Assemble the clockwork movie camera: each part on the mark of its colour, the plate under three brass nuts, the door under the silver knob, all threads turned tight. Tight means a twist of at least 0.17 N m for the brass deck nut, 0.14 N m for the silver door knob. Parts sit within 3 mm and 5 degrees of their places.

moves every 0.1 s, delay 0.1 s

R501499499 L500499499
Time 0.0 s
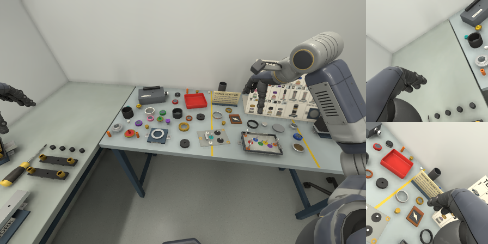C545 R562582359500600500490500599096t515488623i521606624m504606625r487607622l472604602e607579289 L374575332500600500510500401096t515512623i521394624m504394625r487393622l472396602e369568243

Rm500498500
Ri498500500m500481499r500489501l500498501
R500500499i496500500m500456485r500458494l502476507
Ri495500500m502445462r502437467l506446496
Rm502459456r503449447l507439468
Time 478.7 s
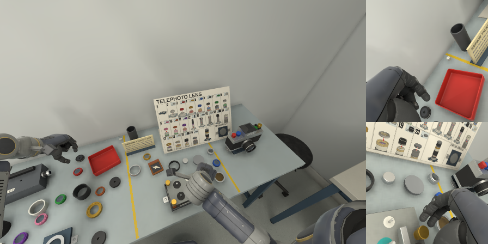C545 R516657318500600500539500592032t514523625i524570626m506570625r490541562l478539556e565634249 L387627331500600500494500400021t515478625i515428626m506456574r490460566l479461560e390614238

Rl500500502
Rr500500502
R501499499r500500502l501500502
R501496499
R501494499500499500500r500499501l501500502
R501495499500491500500r500499501l500500501
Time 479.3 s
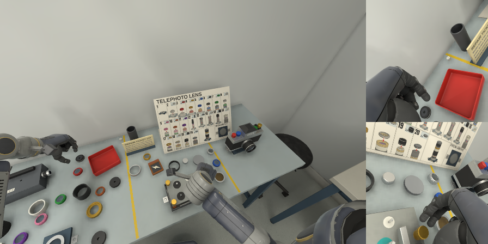C545 R516656318500600500539500592032t515523625i524570626m506570625r490541565l479539558e564634249 L387627331500600500494500400021t515478625i515428626m506456574r490460566l479461560e390614238

R501497499500481500500e529492509
R502496500500470500500
R502495499499462500500
R501495498499458501500
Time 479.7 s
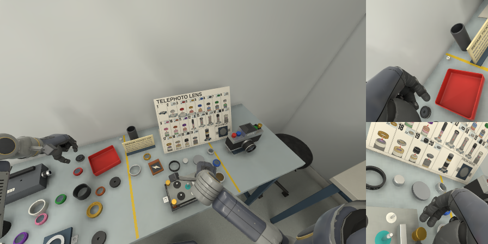C545 R516654318501600500505500600031t515523625i524570626m506570625r490540566l479539559e582628254 L387627331500600500494500400021t515478625i515428626m506456574r490460566l479461560e390614239

R501495499500459501500
R501495499500466501500
R500496499500476501500
R500498500501488501500
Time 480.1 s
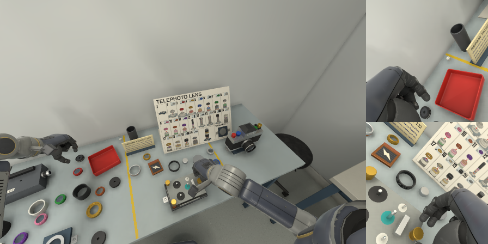C545 R516652318500600500451501587031t515523625i524570626m506570625r490540566l479539559e598615260 L387627331500600500494500400021t515478625i515428626m506456574r490460566l479461560e390614238

hold
R501499499500499500500
hold
hold
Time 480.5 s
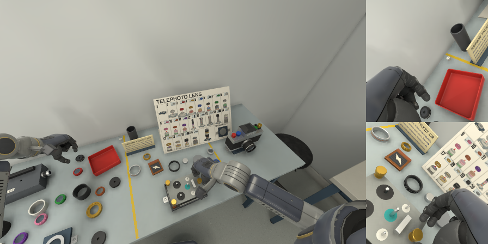C545 R516652318500600500445500583031t515523625i524570626m506570625r490540566l479539559e600614260 L387627331500600500494500400021t515478625i515428626m506456574r490460566l479461560e390614238

R500506499
R500511499
R500511499
R500509499
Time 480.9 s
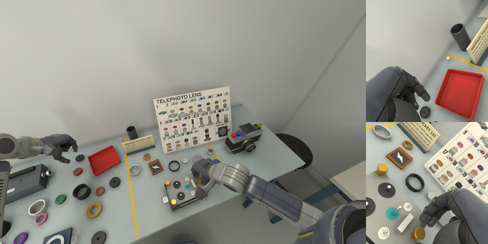C545 R516655318500600500445500584031t515523625i524570626m506570625r490540566l479539559e600615259 L387627331500600500494500400021t515478625i515428626m506456574r490460566l479461560e390614238

R501506499
hold
hold
hold
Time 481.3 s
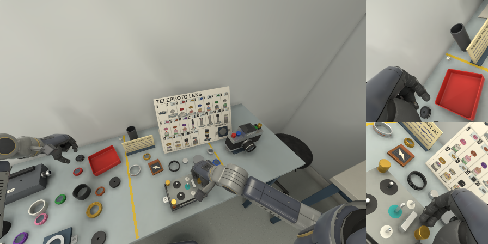C545 R516657318500600500445500584031t515523625i524570626m506570625r490540566l479539559e600615259 L387627331500600500494500400021t515478625i515428626m506456574r490460566l479461560e390614238

Rt500506500i500493500m500495500
hold
Rt500506500i500493500m500495500
Rt500505500i500493500m500495500
Rt500505500i500493500m500495500
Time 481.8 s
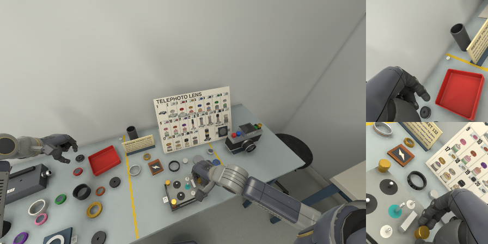C545 R516657318500600500445500584018t515530625i524562626m506564625r490540566l479539559e600615259 L387627331500600500494500400021t515478625i515428626m506456574r490460566l479461560e390614238

Rt500503500i500498499m500495500
Rt500500499
Rt502515495i498490497m499494497r500500499l500500499
Rt503528489i497483495m499488494r500500497l501500497
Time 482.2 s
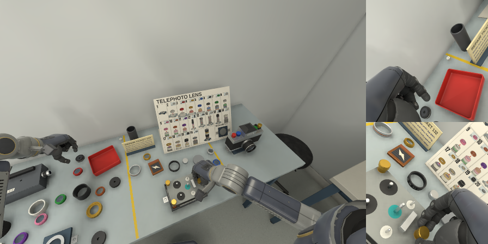C545 R516657318500600500445500584016t515530625i524561626m507561626r490540566l479539559e600615259 L387627331500600500494500400021t515478625i515428626m506456574r490460566l479461560e390614238

Rt503528489i497483494
Rm500488494r500500497l501501497
Rr500500497l501500497
Ri496486494r500500497l500500498
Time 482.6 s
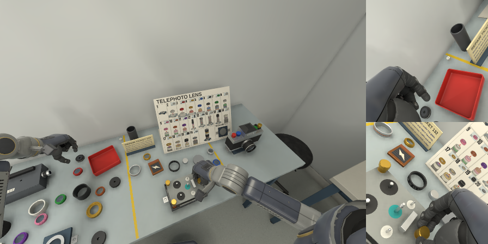C545 R516657318500600500445500584012t515532624i525558626m507560625r490540562l479540556e600615259 L387627331500600500494500400021t515478625i515428626m506456574r490460566l479461560e390614238

Rr500500497l500500498
hold
Ri497485494r500501497l500501498
hold
hold
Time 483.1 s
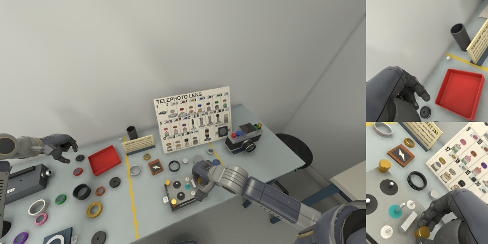C545 R516657318500600500445500584012t515532624i524558626m507560625r491540558l479540553e600615259 L387627331500600500494500400021t515478625i515428626m506456574r490460566l479461560e390614238

Rr499501498l500501499
hold
hold
Rr500502499l500501499
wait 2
R501499499500508500500
R501499499500516500500
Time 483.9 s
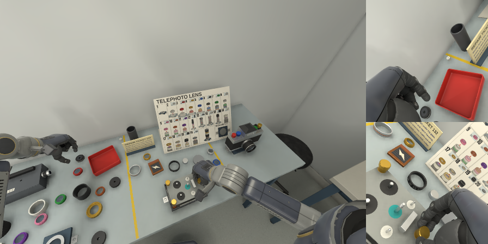C545 R516657318500600500449500586012t514532624i524558626m507560625r490543556l478542551e598616258 L387627331500600500494500400021t515478625i515428626m506456574r490460566l479461560e390614238

R501499500500518500500
R501499500500518500500t506528489i497485494m498486493
R502499500500519500500t508532486i497484493m498484492
R502499500500519500500t510535484i496482493m499482491
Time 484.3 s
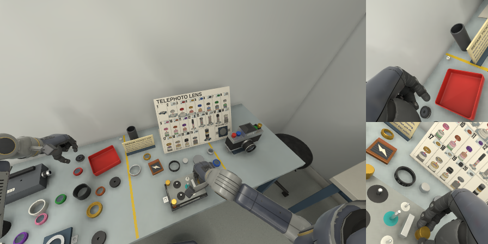C545 R516657318500600500475500597010t511533624i525557625m505560625r490543556l478542551e590623254 L387627331500600500494500400021t515478625i515428626m506456574r490460566l479461560e390614239

R502499500500518500500t511536483i495482492
R501499500500517499500m499482491e476514493
R501499499500511499500
Rt514536482
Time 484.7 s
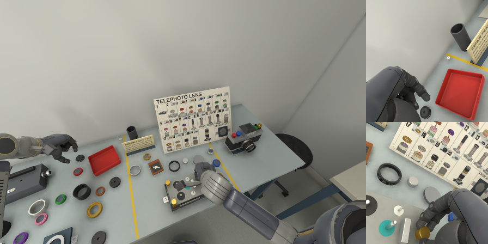C545 R516657318500600500496500600009t508534623i525556625m504559625r490543556l478542551e583628252 L387627331500600500494500400021t515478625i515428626m506456574r490460566l479461560e390614238

Rt515536482i495481491m503486492
hold
Rt515534483i492480491m503488494
R498499500501503501500t508533483i490485493m500487493
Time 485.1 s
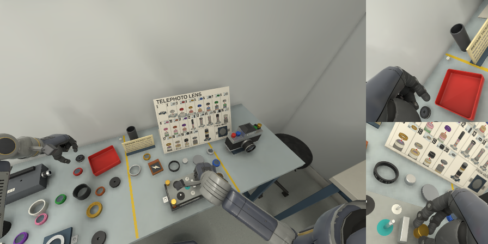C545 R516657318501600500498500600006t512535623i531555625m505557623r490543556l478542551e581628252 L387627331500600500494500400021t515478625i515428626m506456574r490460566l479461560e390614239

R498499500501507501500
R498499500500509500500
R500499500500509500500t511533484i493481491m501487493
R500499500500509500500
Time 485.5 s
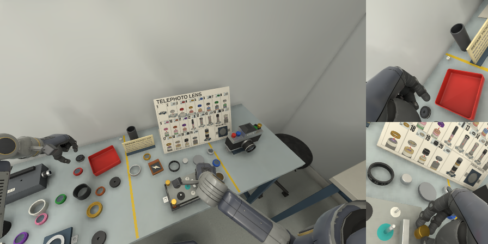C545 R516657318500600500511500599006t507536622i527557626m504557624r490543556l478542551e577630251 L387627331500600500494500400021t515478625i515428626m506456574r490460566l479461560e390614239

R500499500500508500500
R500499500500505500500
Ri492484493
hold
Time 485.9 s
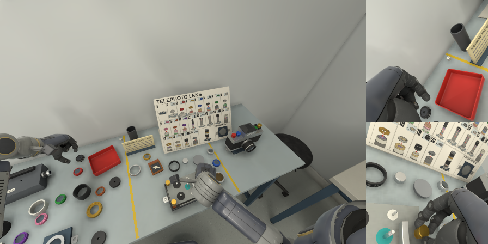C545 R516657318500600500519500598005t507537622i528556625m504557624r490543556l478542551e573632250 L387627331500600500494500400021t515478625i515428626m506456574r490460566l479461560e390614239

hold
Rt515532484i493481491
hold
Rt512525490i496483493m501490495
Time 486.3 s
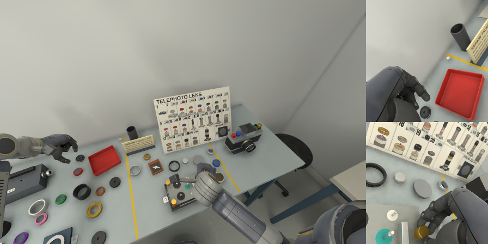C545 R516657318500600500519500598007t506536622i523560626m505557623r490543556l478542551e573632250 L387627331500600500494500400021t515478625i515428626m506456574r490460566l479461560e390614239

Rt504509498i502491498m500498500
R496499498t500497501i503499500m499506503
Rt500495501i501501500m500508503
Rt501494500i501503499m499508501
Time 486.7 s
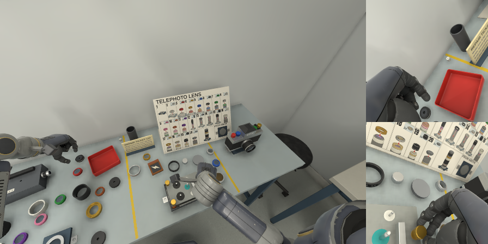C545 R516657318500600500520500598005t505537622i525560627m505555623r490543556l478542551e573632250 L386627331500600500494500400021t515478625i515428626m506456574r490460566l479461560e390614238

Rt502495500i501503499m500506500
Rt506489501i500511499m500513501r500498504l500498504
Rt509488502i499509500m501514501r500499504l500499503
Rt507493502i498505500m502508501r500498507l501498506
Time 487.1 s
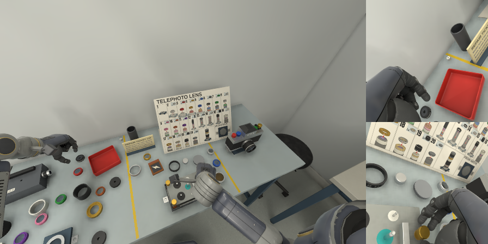C545 R516657318500600500519500598030t510525623i525570626m505570625r490541559l478541553e573632250 L387627331500600500494500400021t515478625i515428626m506456574r490460566l479461560e390614238

Rm501500501l500500503
Rt502501500r500500504l500500503
Rm500498500r500500502l500500502
Rt501501500r500500502
